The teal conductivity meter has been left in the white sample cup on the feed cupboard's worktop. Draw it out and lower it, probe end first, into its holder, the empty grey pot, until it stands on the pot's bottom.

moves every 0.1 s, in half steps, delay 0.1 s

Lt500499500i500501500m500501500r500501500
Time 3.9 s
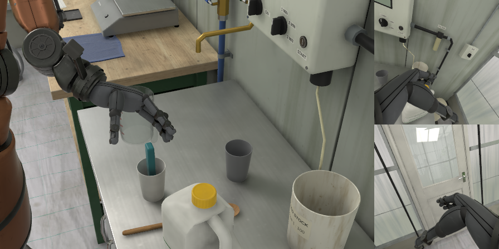C536 R378655320587541472473493404080t513490603i518589604m503590605r489590602e323569375 L482613395535541416414479453081t513510603i518411604m503411605r489410602e411545475

L497506510502496502500t500496501i500505501m500505500r500505500
L495516526505488507500t500492501i500507501r500505500
L494528544511480511500t500492501i500507501m500505500r500505500
L490536557513474515500m500505500r500505500
L490542563514472517500t500499500i500499500m500501500r500505500
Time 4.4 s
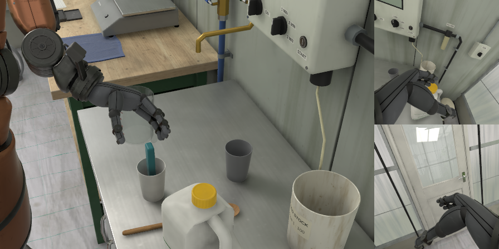C536 R378655320587541472473493404080t513490603i518589604m503590605r489590602e323569375 L481619404543550425423476441070t513501605i518420606m503417605r490417602e409545476

L490544565514472519500t500491501i500505500m500502500r500503500
L490544565514470519500t500499500i500499500m500501500
L489544567514470519500t500491500i500505500m500504500
L492544565514470517500t500504499i500499499m500502500
L491544567516470518500
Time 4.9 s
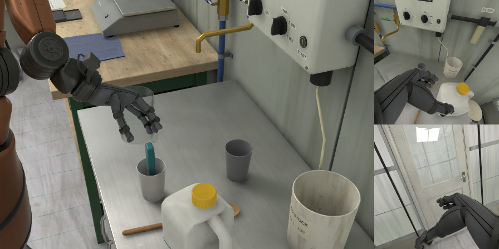C536 R378655320587541472473493404080t513490603i518589604m503590605r489590602e323569375 L478632423551567445448473419061t513495605i518423606m503421605r490420602e409545476

L491546567516470520500i500498500
L489546567514468519500
L489546567514468517500
L489548567514470517500
L491548567514470517500
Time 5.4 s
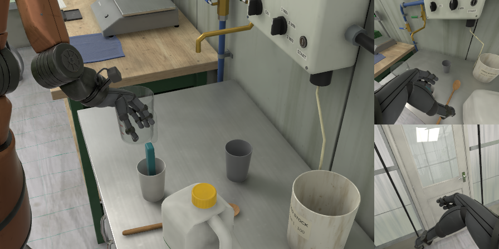C536 R378655320587541472473493404080t513490603i518589604m503590605r489590602e323569375 L475645442550581470478479405067t513501604i518421606m503421605r490420602e415546472

L491548567514468517500
L490548565512468517500
L492550562513470515500
L494550558515470515500
L495550552514468517500
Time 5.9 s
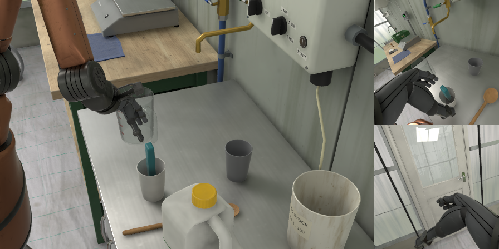C536 R378655320587541472473493404080t513490603i518589604m503590605r489590602e323569375 L473659461541591495509491401067t513501604i518421606m503421605r490420602e428551466

L498546540513472515500
L501540528511476513500
L502526518507484509500
L501510508504494504500
hold
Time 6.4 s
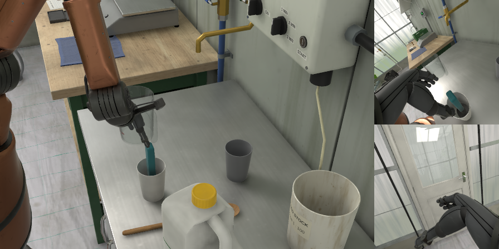C536 R378655320587541472473493404080t513490603i518589604m503590605r489590602e323569375 L472668468531595510528501404067t513501604i518421606m503421605r490420602e438557461

hold
L500502500t500498500m500501500r500501500
L504520498500498500500t500487500i500511500m500512500r500512500
L506538501500494500500t500487500
L508548501500494500500t500490500i500510500m500511500r500511500
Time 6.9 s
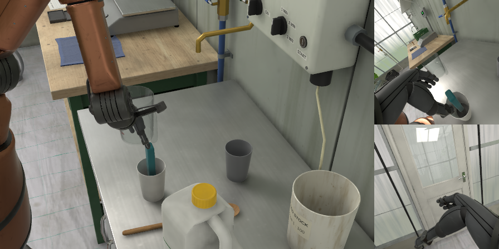C536 R378655320587541472473493404080t513490603i518589604m503590605r489590602e323569375 L473672468531595510529501404049t513491604i518429606m503430605r490429602e442560459

L510550501500496500500i500504500m500505500
L510546501t500497500m500501500
L508536503t501486498i500507499m500504499
L504520502t500497500i500503500m500502500
Lt500503500i500500499m500499500
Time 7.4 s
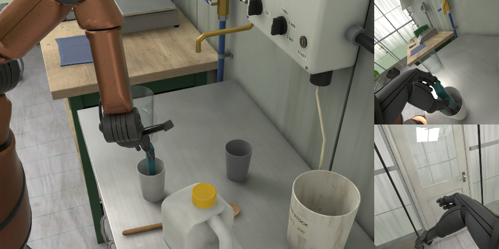C536 R378655320587541472473493404080t513490603i518589604m503590605r489590602e323569375 L475683469531595511531501405031t513480604i518437605m504436605r490434602e450568455

Li500498500m500498500
hold
Lt500496500i500504500m500505500r500505500
Lm500505500
Li500505500r500505500
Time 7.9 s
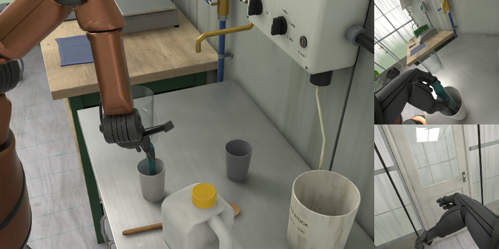C536 R378655320587541472473493404080t513490603i518589604m503590605r489590602e323569375 L475683469531595511531501405032t513483604i518438605m504438605r490438602e450568455

Lt500496500i500504500m500505500r500505500
Li500504500r500505500
Lt500501500i500499500m500505500r500505500
Lt500497500i500501500m500500499
Lt501488497i500506499m500501499r500502500
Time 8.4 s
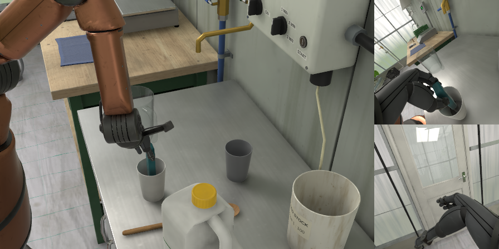C536 R378655320587541472473493404080t513490603i518589604m503590605r489590602e323569375 L475683469531595511531501405028t513482605i518441605m504442605r490445602e450568455

Lt501479494i500511497m500503498
Lt501480494i500511497m500506498
L500498500i499513496m500508498r500501500
L500482500i499513497
L500462500500500502500r500501500
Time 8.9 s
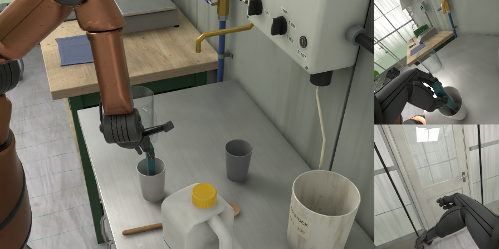C536 R378655320587541472473493404080t513490603i518589604m503590605r489590602e323569375 L475682469531595511531501405025t512479604i517442605m503441605r490446602e449567455

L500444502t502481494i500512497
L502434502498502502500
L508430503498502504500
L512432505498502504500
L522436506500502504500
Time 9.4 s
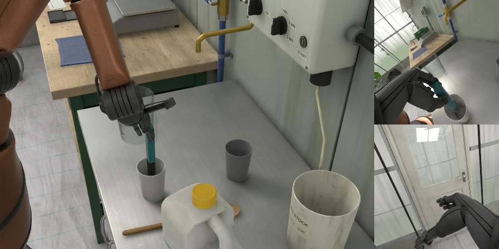C536 R378655320587541472473493404080t513490603i518589604m503590605r489590602e323569375 L477665469528595509530500405025t512479604i518442605m503441605r490446602e437556462

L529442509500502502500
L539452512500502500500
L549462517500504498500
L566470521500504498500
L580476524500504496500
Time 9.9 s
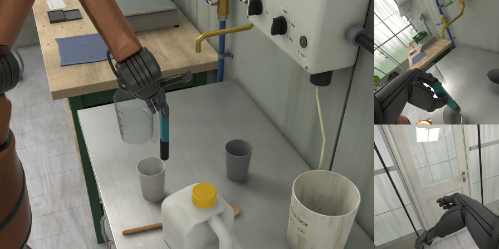C536 R378655320587541472473493404080t513490603i518589604m503590605r489590602e323569375 L489652473528596508527500404025t512479604i518442605m503441605r490446602e433554465

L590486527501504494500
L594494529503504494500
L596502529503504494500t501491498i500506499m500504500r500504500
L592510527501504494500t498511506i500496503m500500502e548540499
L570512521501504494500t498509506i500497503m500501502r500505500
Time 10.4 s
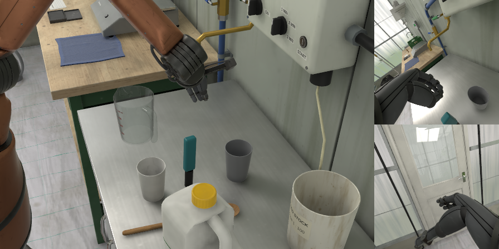C536 R378655320587541472473493404080t513490603i518589604m503590605r489590602e323569375 L514651481533594508524500403000t514463601i518452604m503449604r490449602e444562463

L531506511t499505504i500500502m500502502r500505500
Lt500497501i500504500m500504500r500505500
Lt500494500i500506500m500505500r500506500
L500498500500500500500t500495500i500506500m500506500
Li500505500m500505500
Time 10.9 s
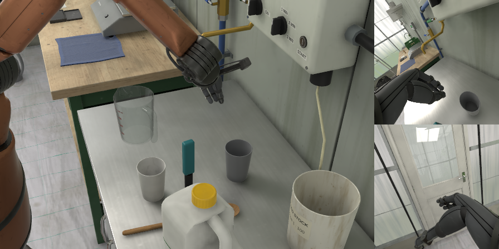C536 R378655320587541472473493404080t513490603i518589604m503590605r489590602e323569375 L518652482534594508523500403000t513465605i518455606m503454606r490457603e447564464

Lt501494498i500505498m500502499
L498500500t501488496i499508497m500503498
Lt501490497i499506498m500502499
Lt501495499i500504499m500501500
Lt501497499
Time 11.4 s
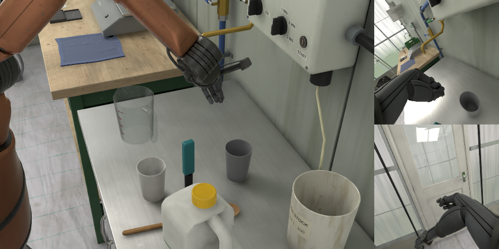C536 R378655320587541472473493404080t513490603i518589604m503590605r489590602e323569375 L518652482534594508523500403000t512463605i518456606m503457605r490458602e447564464

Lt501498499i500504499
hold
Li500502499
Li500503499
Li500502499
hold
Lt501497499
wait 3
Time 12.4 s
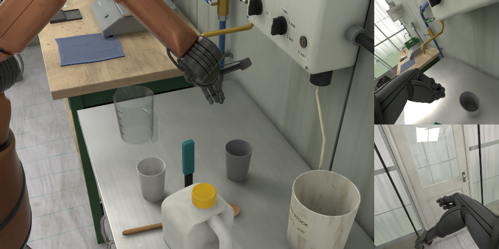C536 R378655320587541472473493404080t513490603i518589604m503590605r489590602e323569375 L519652482534594508523500403000t511465605i518459605m503457605r490458602e447564464

hold
hold
Lt500496498
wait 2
Lt501495499
hold
L488506497500498500500t501499500i501496501m500496501r499495501
L473516489500494500500t500514501i502481504m500485502r499483502
L454528481500490500500t501526500i501473502m500477501r500475501
L440538474500488500500t500528499i500473500m500477499r500475499
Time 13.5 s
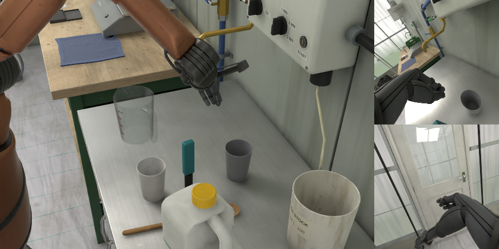C536 R378655320587541472473493404080t513490603i518589604m503590605r489590602e323569375 L515655480534594509526500403011t512472605i519450608m503448606r489447604e446564463

L432544471500484502500t500518499i498485498m500485499r501485498
L432546471498482502500i499490497m500491499r501492498
L440546474498482502500i499495498
L452540479500484502500t501500500
L471526487500488502500t501500500
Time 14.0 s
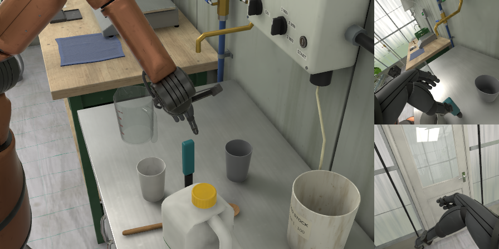C536 R378655320587541472473493404080t513490603i518589604m503590605r489590602e323569375 L498667473532594513540500408055t512495605i518427606m503427605r490427602e448565459

hold
L498500500
hold
L500500502t500498500i500501500m500502500r500503500
L504514502t500488500i500511500m500512500r500512500
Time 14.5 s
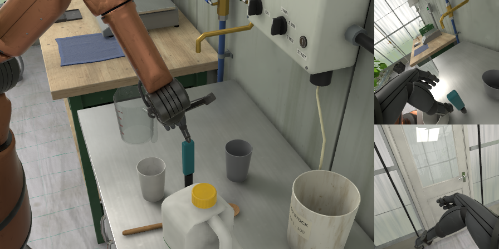C536 R378655320587541472473493404080t513490603i518589604m503590605r489590602e323569375 L495669472530594514543500410055t513495605i518427606m503427605r490426602e448566459

L510532503m500512500r500512500
L512544505t500489500i500511500m500507500r500507500
L514548505t500497500m500505500r500505500
L512546505t500497500m500503500
L510538503t500497499i500503499
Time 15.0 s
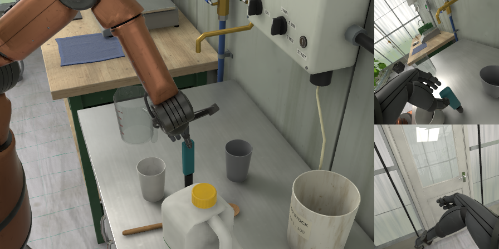C536 R378655320587541472473493404080t513490603i518589604m503590605r489590602e323569375 L498679473530594514543500410030t513482605i518440606m503440605r490439602e455574456

L506524503t500498500i500501500
hold
Li500499500
hold
Lt500497500i500503500m500502500r500502500
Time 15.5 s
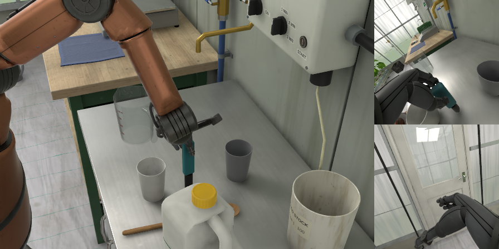C536 R378655320587541472473493404080t513490603i518589604m503590605r489590602e323569375 L499684473530594514543500410027t513480605i518441605m503441605r490441602e457576456

Lt500494500i500505500m500505500r500505500
Li500505500m500505500
Lt500495500i500505500m500505500r500505500
Lt500495500i500505500m500505500r500505500
Lt500500499i500501500m500505500r500505500
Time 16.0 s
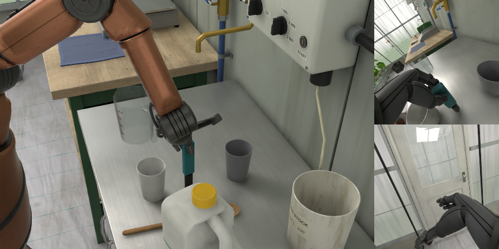C536 R378655320587541472473493404080t513490603i518589604m503590605r489590602e323569375 L499684473530594514543500410015t513475605i518447606m503447606r490447602e457576456

Lt500493498i500503499m500501499r500505500
Lt501484495i500507497m500502498
Lt502477492i499511496m500504498
L500484502i499512496m500506498
L504462502500502498500i499513495m501508497
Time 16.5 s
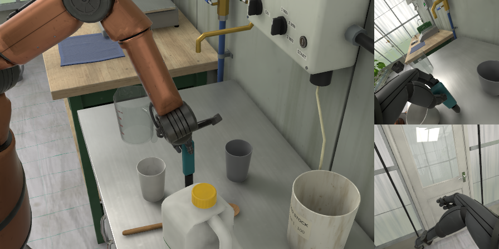C536 R378655320587541472473493404080t513490603i518589604m503590605r489590602e323569375 L499683473530594514543500410013t513472604i517447605m503447606r490452602e456575456

L517438508500504498500
L533420513502508500500
L552414521502510500500
L564420526500510498500
L570434529500510498500
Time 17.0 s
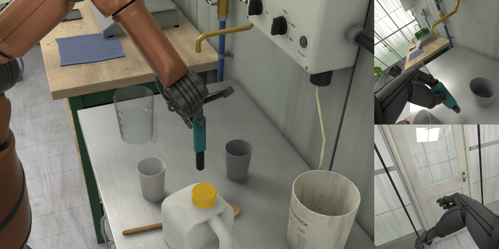C536 R378655320587541472473493404080t513490603i518589604m503590605r489590602e323569375 L510663478532594513537500407013t512473604i517447605m504447605r490452602e450567460

L570448527500512498500
L562468524502512498500
L556484522502510498500
L537496516500506498500
L515500508
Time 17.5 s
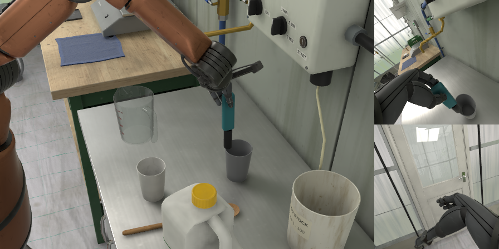C536 R378655320587541472473493404080t513490603i518589604m503590605r489590602e323569375 L525655484534593510528500404013t512473604i517447605m504447605r490452602e452570462

hold
hold
L512518505502504500500
L525540510502506500500
L529556511502506502500
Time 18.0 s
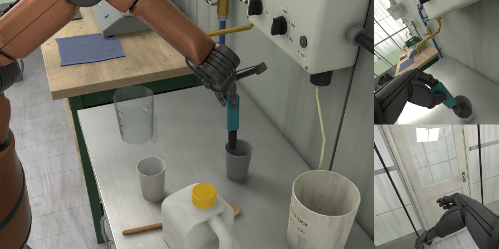C536 R378655320587541472473493404080t513490603i518589604m503590605r489590602e323569375 L528660485535593510526501403013t512473604i517447605m504447605r490452602e455573462

L525562508502508504500
L516566506502508504500
L510566503500506504500
L504560502500504504500
L502550500500504504500
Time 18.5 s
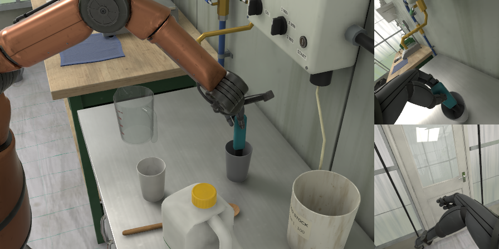C536 R378655320587541472473493404080t513490603i518589604m503590605r489590602e323569375 L532677486531595509520503402013t512473604i517447605m504447605r490452602e463586461

L500536500
L500524500
L500512502
hold
hold
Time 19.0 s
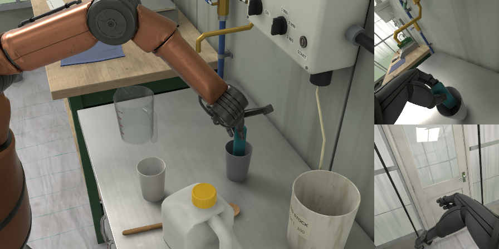C536 R378655320587541472473493404080t513490603i518589604m503590605r489590602e323569375 L533683487531595509519503402013t513472604i517447605m504447605r490452602e465590461

hold
Lt501490497i500506498m500504498
L498500500t499500500i500501500m500501500
Lt500502500i500498500m500498500r500498500
L500498500t500504500i500496500m500496500r500495500
Lt500510500i500489500m500490500r500489500
L500492500t500522500i500478500m500479500r500477500
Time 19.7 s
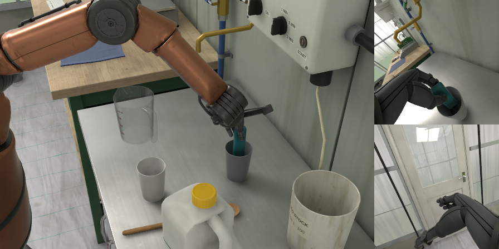C536 R378655320587541472473493404080t513490603i518589604m503590605r489590602e323569375 L533683486530595508519503402020t513476605i517444605m504444605r490449602e464590461

L494478499t500523500i500479500r500473500
L488460497m500485499r500481500
L482446496
L476434494
L467424493
